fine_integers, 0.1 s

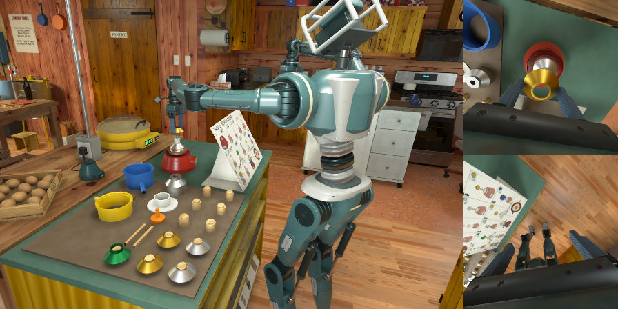R 396 -131 376, 0 0 -100, 0 -100 0, 110. L 583 385 203, -1 0 -100, 64 -77 0, 68. Base. Camera -599 882 566, 77 -53 -36, -56 -83 3
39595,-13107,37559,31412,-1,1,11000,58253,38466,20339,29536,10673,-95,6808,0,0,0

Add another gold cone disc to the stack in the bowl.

39547,-13075,37579,31413,2,-4,11000,59429,38055,19539,29538,10671,25,5851,-6,5,1
